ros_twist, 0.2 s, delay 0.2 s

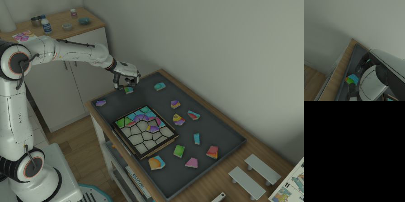R 624 249 30, -1 -1 -100, 100 -9 0, 24, tips 24 35 155, 24 99 156, 9 62 105, -14 57 94, -30 56 84. Base. Camera 194 -623 807, 41 61 -68, 82 -58 -3

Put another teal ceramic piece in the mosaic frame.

twist: {linear: {x: 0.000, y: 0.000, z: 0.000}, angular: {x: 0.00, y: 0.00, z: 0.00}}
gripper: {position: 0.024}
thumb: {thumb_x: 0.000, thumb_y: 0.000, thumb_z: 0.000}
index: {index_x: 0.000, index_y: 0.000, index_z: 0.000}
middle: {middle_x: 0.000, middle_y: 0.000, middle_z: 0.000}
ring: {ring_x: 0.000, ring_y: 0.000, ring_z: 0.000}
little: {little_x: 0.000, little_y: 0.000, little_z: 0.000}
cmd_vel: {linear: {x: 0.000, y: 0.000}, angular: {z: 0.00}}
